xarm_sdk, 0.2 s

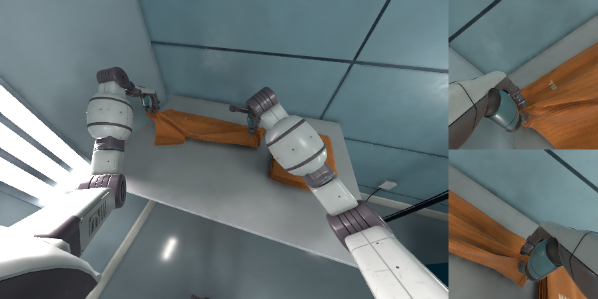R 781 60 121, 0 0 -100, 100 1 0, 1, tips 23 51 151, 30 73 154, 6 71 153. L 786 615 120, -1 0 -100, -100 0 1, 2, tips 24 -50 151, 30 -73 154, 6 -73 153. Base. Head 17 49. Camera 206 23 623, 63 20 -75, 30 -96 0
right.set_servo_cartesian([781.5, 60.4, 120.7, -179.7, -0.2, 90.6])
right.set_gripper_position(4)
right.move_thumb(22.9, 51.1, 150.9)
right.move_index(29.6, 72.7, 154.0)
right.move_middle(5.5, 71.4, 153.1)
left.set_servo_cartesian([785.9, 615.3, 120.1, 179.6, 0.1, -89.9])
left.set_gripper_position(16)
left.move_thumb(23.5, -50.1, 151.2)
left.move_index(29.7, -73.1, 153.8)
left.move_middle(5.6, -72.5, 153.4)
base.move(0.0, 0.0, 0.0)
head.move(17.2, 48.6)

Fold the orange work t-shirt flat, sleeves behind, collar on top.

right.set_servo_cartesian([786.8, 60.0, 124.7, -179.8, -0.2, 90.6])
right.set_gripper_position(0)
right.move_thumb(23.7, 63.7, 146.4)
right.move_index(29.2, 61.0, 149.7)
right.move_middle(5.8, 67.0, 151.2)
left.set_servo_cartesian([790.9, 615.8, 125.1, 179.6, 0.1, -90.0])
left.set_gripper_position(0)
left.move_thumb(23.4, -64.2, 145.9)
left.move_index(29.5, -62.2, 149.8)
left.move_middle(6.0, -68.2, 151.5)
base.move(0.1, 0.2, 0.0)
head.move(17.1, 48.6)
